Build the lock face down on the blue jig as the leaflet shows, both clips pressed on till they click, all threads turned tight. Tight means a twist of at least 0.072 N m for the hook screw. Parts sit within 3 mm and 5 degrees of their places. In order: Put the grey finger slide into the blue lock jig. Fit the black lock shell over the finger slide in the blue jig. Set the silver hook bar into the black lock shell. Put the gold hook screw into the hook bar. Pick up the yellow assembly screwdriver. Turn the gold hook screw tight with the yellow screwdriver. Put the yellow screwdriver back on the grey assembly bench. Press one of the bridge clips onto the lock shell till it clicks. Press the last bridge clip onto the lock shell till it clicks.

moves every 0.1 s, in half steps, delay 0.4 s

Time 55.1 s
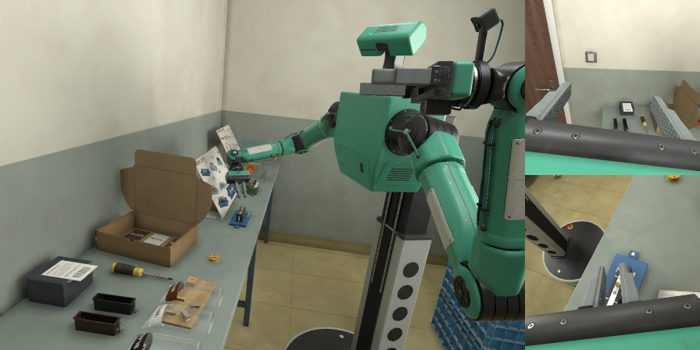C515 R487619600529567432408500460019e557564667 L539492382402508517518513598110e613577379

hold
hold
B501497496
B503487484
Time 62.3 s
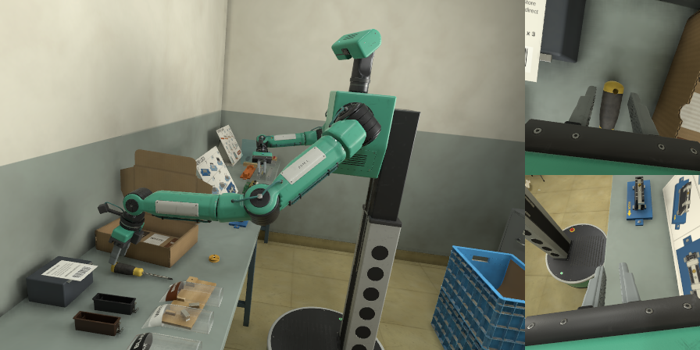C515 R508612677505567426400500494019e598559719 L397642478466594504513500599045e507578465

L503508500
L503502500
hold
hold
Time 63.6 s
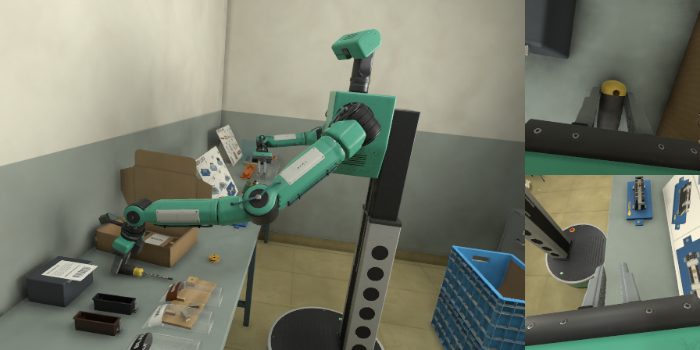C515 R508612677505567426400500494019e598559719 L397649479466594505513499599035e506579467

L503498500500500500495
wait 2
L500474500502500514500
L497450500504500528500
L499428502505504539500e559528449
L502418511509510547500
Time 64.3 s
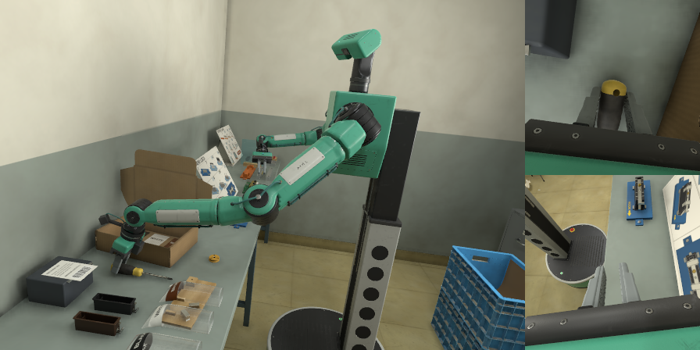C515 R508612677505567426400500494019e598559719 L397649479466594505513500599033e506579468

L508414529511520551500
L514416541513530552500
L520428540515536546500
L525440534514536541500
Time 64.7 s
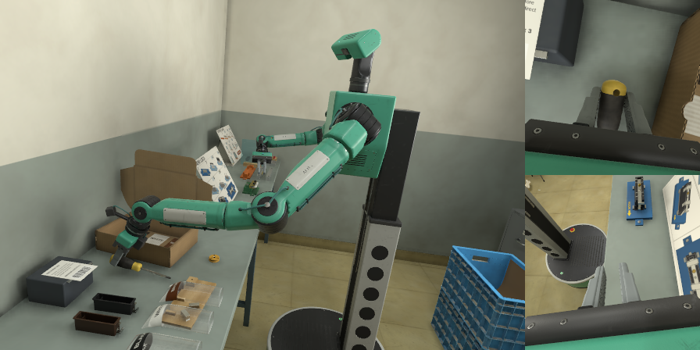C515 R508612677505567426400500494019e598559719 L396640479450587507514500599033e514582459

L525452524513532532500
L524464515514526525500
L520472510512522521500
L520476507511520518500
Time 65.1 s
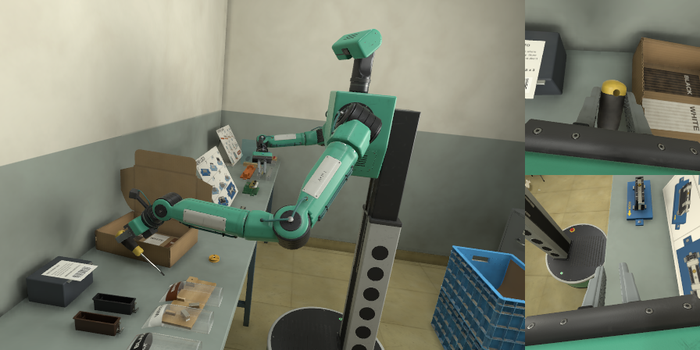C515 R509612677505567426400500494019e598559719 L398623486426562526533499594033e529586448

L519478504512520517500
L520478503512520517500
L524478501514524518500
L526476499517526520500
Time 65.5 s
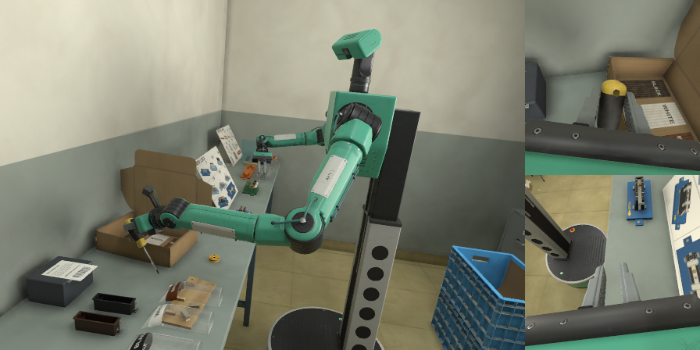C515 R508612677505567426400500494019e598559719 L403615491423543546551500586033e535584441

L529476492520530523500
L531476486525532524500
L532478477529534525500
L531480469534534525500
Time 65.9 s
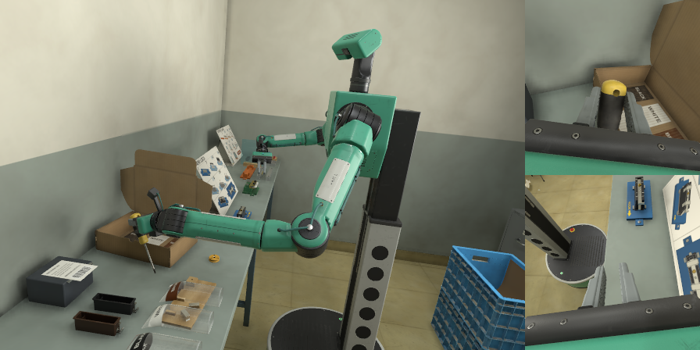C515 R508612677505567426400500494019e598559719 L407610491427528562564499577033e539588443

L527484460535532524500
L521490456533530520500
L517496455531524516500
L515498461528518513500
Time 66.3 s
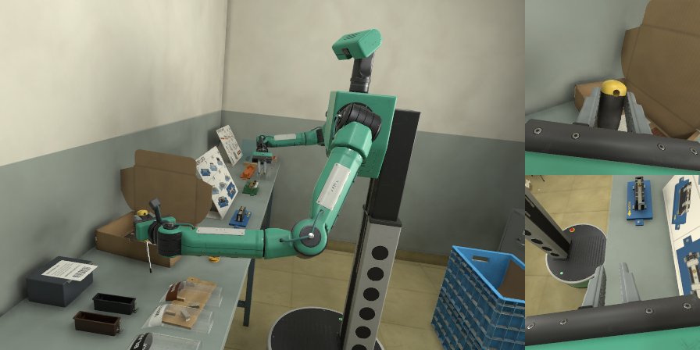C515 R508612677505567426400500494019e598559719 L414605487442500582582499558033e536595453

L511504478517510508500
L506506492
L503506500492502497500
L503502500485502494500
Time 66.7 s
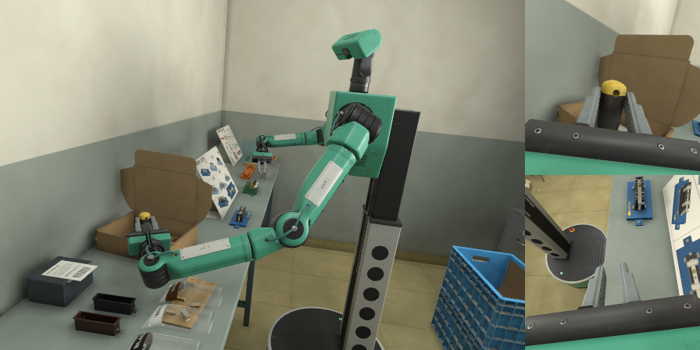C515 R508612677505567426400500494019e598559719 L418604478459474587591500542033e525590458

L503502500477500490500
L504504498471498488500
L504504498464500485500
L502502497459500481500
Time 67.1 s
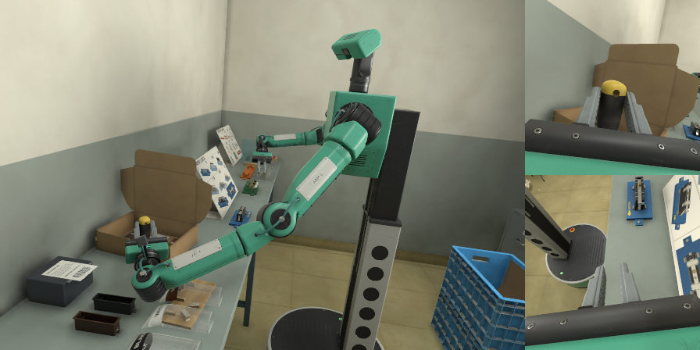C515 R508612677505567426400500494019e598559719 L419606476464468587592500538033e518586460

L502504497456500482500
L505506496454500481500
L504504495453498482500
L504502495453498482500
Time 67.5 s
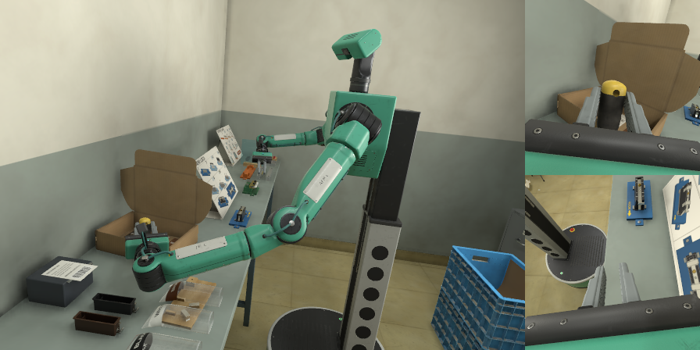C515 R508612677505567426400500494019e598559719 L419607475462495592593500538033e527586449

L504502495456500482500
L505502494456500482500
L504504495454500481500e483460480
L504502495454500481500
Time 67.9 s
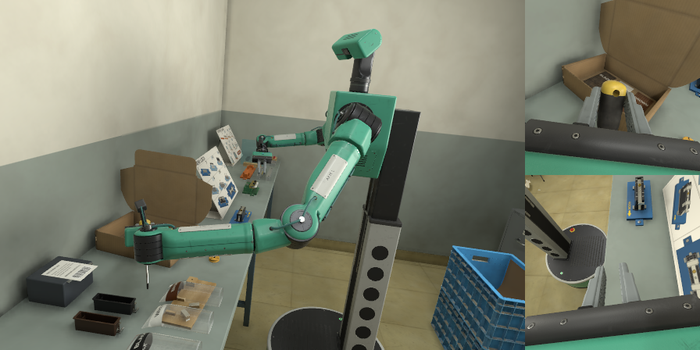C515 R508612677505567426400500494019e598559719 L419608475463527589592500538033e530581441

L504502495454500481500
L505502494453500482500
L505502494453500482500
L505500494454500481500
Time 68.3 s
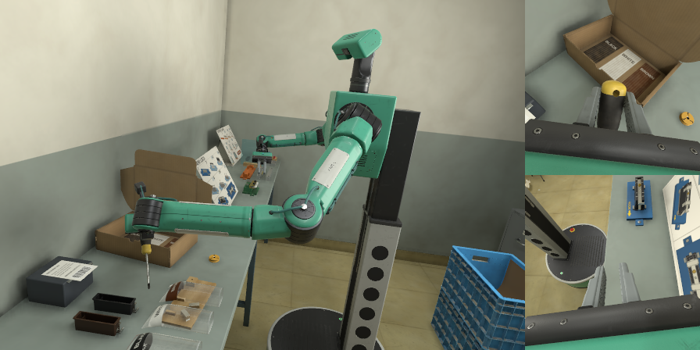C515 R508612677505567426400500494019e598559719 L420609474469559574592500538033e529572434

L505500494454500481500
L505500494454500481500
L504500495454500481500
L504500495458500483500
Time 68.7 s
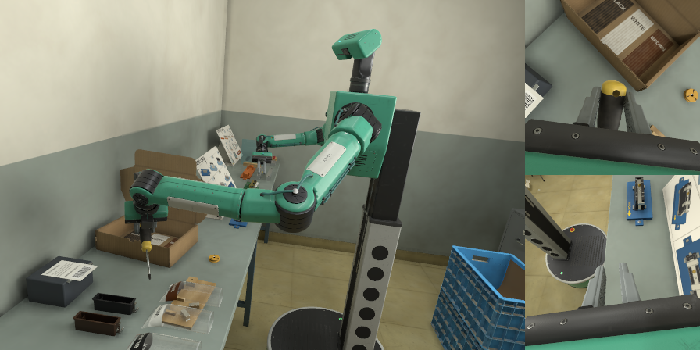C515 R508612677505567426400500494019e598559719 L420611473480585549592500538033e523564432

L502498497473500490500
hold
L504498498
hold
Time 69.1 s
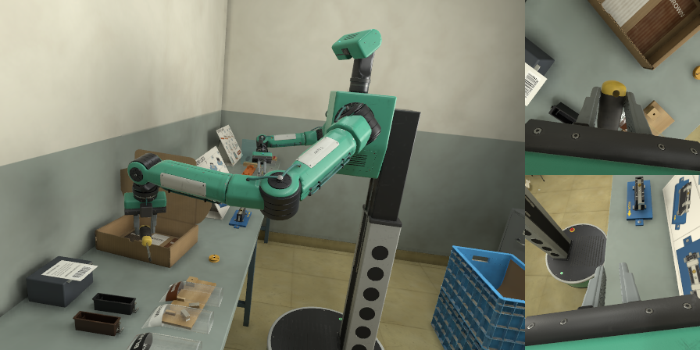C515 R508612677505567426400500494019e598559719 L420611472493598518592500538033e514558437

L503496500504500501500
L502492504527500510500
L501486506552500521500
L502484501565502527500
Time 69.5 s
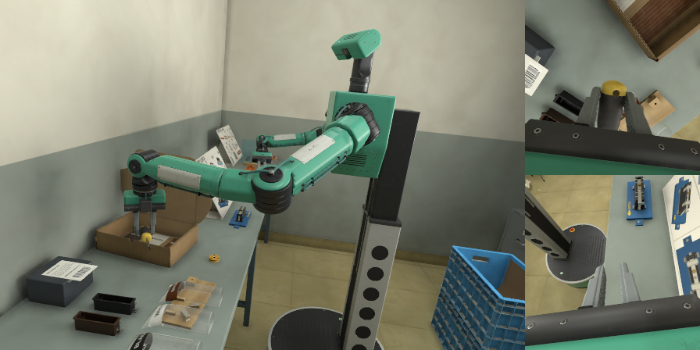C515 R508612677505567426400500494019e598559719 L421611472498600506592500538033e511557440

L502484501568502529500e559538475
L500488503568500529500
L499488504567498528500
L498488506567500528500
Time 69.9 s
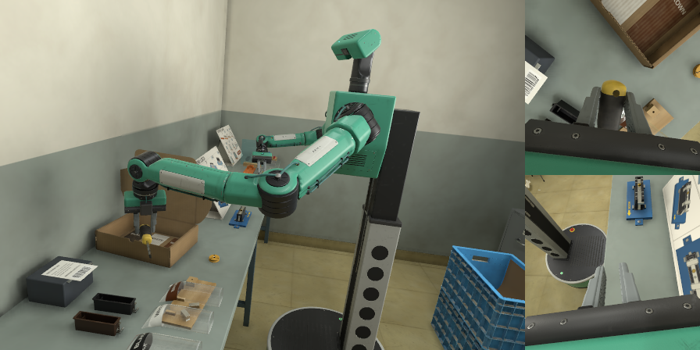C515 R508612677505567426400500494019e598559719 L420610473490597524592499538033e516559435

L499490504567500528500
L501492506567500528500
L501490506565500527500
L501490506565500527500
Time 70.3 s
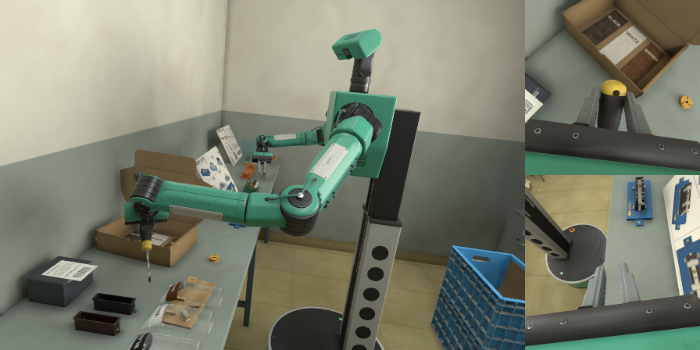C515 R509612677505567426400500494019e598559719 L420607473473569567593499538033e528567432

L501492506565500527500
L501492506565500527500
L501492506559500525500
L502498504536500515500
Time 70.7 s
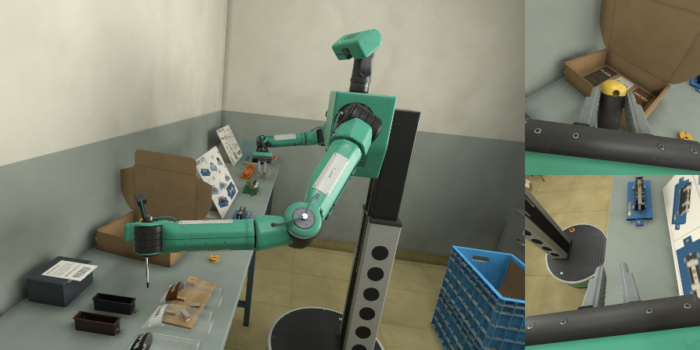C515 R508612677505567426400500494019e598559719 L420605474463516591592500538033e530583444

L502504504512502507504
L504506501
L504508501
L503504500498500499500
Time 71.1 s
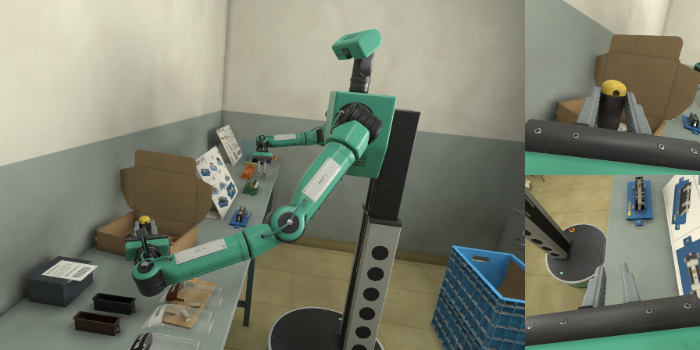C515 R508612677505567426400500494019e598559719 L419605474463472588592499539033e521586456

hold
hold
L503502500
hold
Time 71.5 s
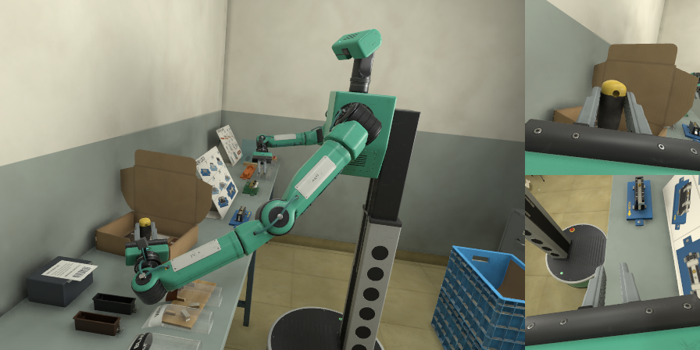C515 R509612677505567426400500494019e598559719 L419606474464466587592500538033e516584460

hold
L503502500492500497500
L503504500485500494500
L504504498477500490500
L504506498472500487500
